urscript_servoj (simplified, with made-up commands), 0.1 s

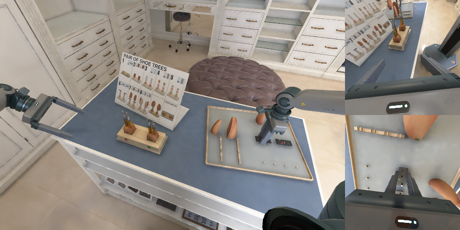R joints 72 84 -101 101 -98 63 -42, 434 -597 21, 0 0 -100, 87 -48 0, 29. L joints 76 29 -90 35 139 -90 72, 721 219 134, -24 -75 -62, -95 30 0, 128. Torso joints 813. Base. Head -19 46. Camera 132 -28 679, 65 -23 -72, -33 -95 0
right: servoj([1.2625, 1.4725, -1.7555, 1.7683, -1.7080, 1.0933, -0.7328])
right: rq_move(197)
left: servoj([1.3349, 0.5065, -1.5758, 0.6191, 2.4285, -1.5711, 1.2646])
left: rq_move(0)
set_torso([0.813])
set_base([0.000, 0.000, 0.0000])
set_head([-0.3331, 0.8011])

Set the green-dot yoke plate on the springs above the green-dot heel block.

right: servoj([1.2884, 1.4954, -1.7275, 1.8007, -1.6996, 1.1467, -0.7303])
right: rq_move(218)
left: servoj([1.3349, 0.5079, -1.5756, 0.6215, 2.4285, -1.5702, 1.2651])
set_base([0.000, 0.000, -0.0003])
